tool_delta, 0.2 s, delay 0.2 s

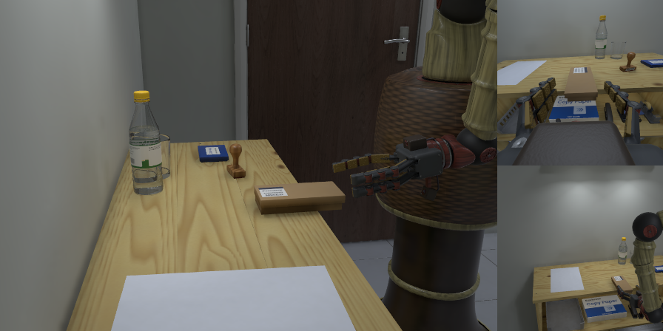R 197 314 892, -97 18 -15, -15 1 99, 103. Camera 371, 0 31 95, 100 0 0

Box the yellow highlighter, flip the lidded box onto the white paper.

R453502506499536498500
